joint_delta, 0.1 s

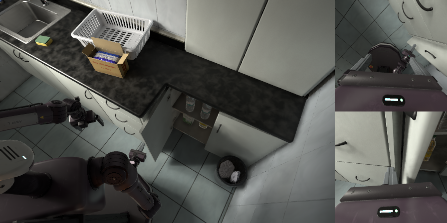R joints -33 16 -33 91 63 0 29, 330 -284 435, 81 -47 -34, -50 -86 0, 0. L joints 152 -7 -126 108 -27 46 -149, 369 -70 798, 0 0 -100, 0 -100 0, 110. Torso joints 462. Camera -121 -430 1665, 48 -6 -88, -23 -97 -6

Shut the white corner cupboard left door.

R493507504504498500506501
